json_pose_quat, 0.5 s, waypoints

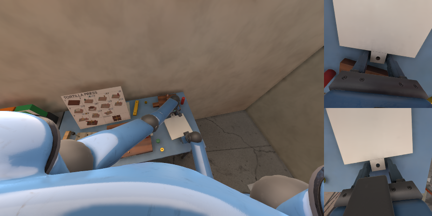R 381 -123 16, 25 15 -96, 49 -87 0, 54. L 583 -7 13, 0 0 -100, -49 87 0, 54. Base. Camera 98 11 870, 53 8 -84, 16 -99 0
{"right": {"position": [0.381, -0.123, 0.016], "rotation": [0.039, -0.956, -0.253, -0.142], "gripper": 0.054}, "left": {"position": [0.583, -0.007, 0.013], "rotation": [0.001, -0.252, 0.968, 0.000], "gripper": 0.054}, "base": [0.000, 0.000, 0.000]}

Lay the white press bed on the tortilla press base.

{"right": {"position": [0.382, -0.123, 0.016], "rotation": [0.039, -0.956, -0.253, -0.146], "gripper": 0.030}, "left": {"position": [0.583, -0.008, 0.013], "rotation": [0.001, -0.253, 0.967, 0.000], "gripper": 0.030}}
